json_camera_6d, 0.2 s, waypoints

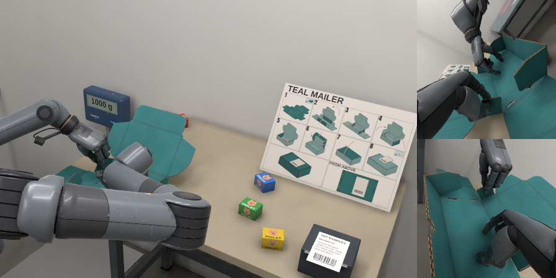R -226 172 1302, -5 88 48, -18 -48 86, 26, tips 16 17 124, 26 75 125, 6 44 75, -13 41 67. L -327 73 1381, 24 71 66, -90 -9 43, 0, tips 15 -38 122, 24 -49 124, 6 -45 63, -14 -42 56. Base. Camera 801, 5 -88 -48
{"right": {"position": [-0.226, 0.172, 1.302], "rotation": [-0.982, 0.043, -0.182, -0.180, -0.482, 0.858], "gripper": 0.026, "thumb": [0.016, 0.017, 0.124], "index": [0.026, 0.075, 0.125], "middle": [0.006, 0.044, 0.075], "ring": [-0.013, 0.041, 0.067]}, "left": {"position": [-0.327, 0.073, 1.381], "rotation": [-0.361, 0.697, -0.619, -0.900, -0.088, 0.426], "gripper": 0.000, "thumb": [0.015, -0.038, 0.122], "index": [0.024, -0.049, 0.124], "middle": [0.006, -0.045, 0.063], "ring": [-0.014, -0.042, 0.056]}, "base": [0.000, 0.000, 0.000]}

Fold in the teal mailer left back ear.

{"right": {"position": [-0.223, 0.188, 1.310], "rotation": [-0.984, 0.037, -0.176, -0.172, -0.470, 0.865], "gripper": 0.030, "thumb": [0.018, 0.017, 0.124], "index": [0.027, 0.086, 0.126], "middle": [0.006, 0.044, 0.075], "ring": [-0.013, 0.041, 0.067]}, "left": {"position": [-0.334, 0.090, 1.373], "rotation": [-0.335, 0.763, -0.552, -0.901, -0.087, 0.426], "gripper": 0.000, "thumb": [0.023, -0.072, 0.104], "index": [0.021, -0.015, 0.100], "middle": [0.006, -0.045, 0.063], "ring": [-0.013, -0.042, 0.057]}, "base": [0.000, 0.000, 0.000]}
